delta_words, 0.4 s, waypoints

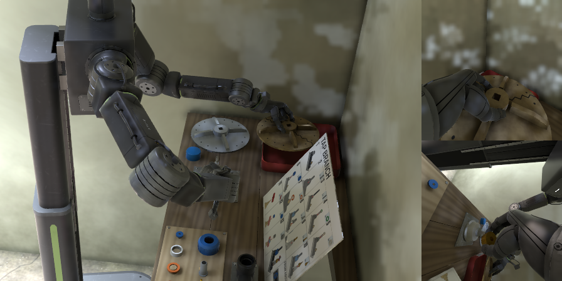R 85 1109 1309, 43 70 57, -78 -4 63, 22, tips 13 21 104, 20 54 106, 5 56 105, -9 36 47, -18 35 42. L 318 1152 1669, 55 72 -43, -61 0 -79, 30, tips 14 -9 105, 14 -65 105, 5 -38 53, -9 -36 47, -18 -35 43. Base. Camera 1279, 3 59 81, 100 -6 0

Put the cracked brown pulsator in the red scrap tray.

R right 0 close 15t501512497i499494498m500494497r500500500l500500500 L right 45 down 45 away 33 ccw 1 close 15t503469493i502530490m500500500r500500500l500500500 B500500500
